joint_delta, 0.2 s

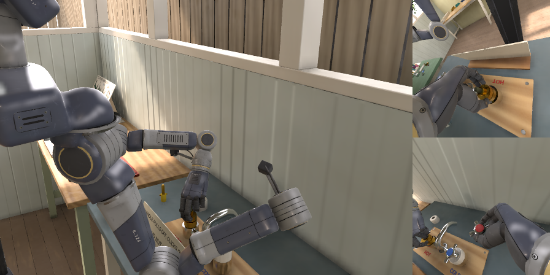R joints 53 30 -9 88 60 -97 -2, 481 -348 220, 8 71 -70, 99 -11 0, 13, tips 15 27 124, 16 64 125, 6 45 62, -10 43 55, -22 42 51. L joints -10 61 -50 33 76 -100 -114, 469 -50 93, 0 0 -100, 87 48 0, 34, tips 14 -22 124, 24 -71 125, 7 -70 125, -10 -40 61, -21 -39 54. Torso joints 710. Base. Camera -198 -841 740, 64 69 -35, 73 -68 0

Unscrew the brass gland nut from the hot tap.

R500501500501500499502488t505538484i508461478m500500500r500500500l500500500 L585431507648491581713485t504475493i498514497m499511497r500500498l500500499 T499 B500500500
